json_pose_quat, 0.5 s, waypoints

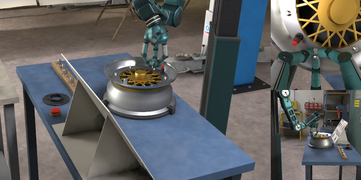R 206 352 134, 0 0 -100, 81 -58 0, 9, tips 0 -13 151, 11 6 151, -10 6 152. Base. Camera 265 2001 813, 1 -90 -44, -100 -3 4
{"arm": {"position": [0.206, 0.352, 0.134], "rotation": [0.001, 0.890, 0.457, -0.002], "gripper": 0.009, "thumb": [0.000, -0.013, 0.151], "index": [0.011, 0.006, 0.151], "middle": [-0.010, 0.006, 0.152]}, "base": [0.000, 0.000, 0.000]}

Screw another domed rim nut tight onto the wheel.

{"arm": {"position": [0.204, 0.353, 0.134], "gripper": 0.013, "thumb": [0.000, 0.009, 0.138], "index": [-0.013, -0.011, 0.132], "middle": [0.015, -0.012, 0.131]}}
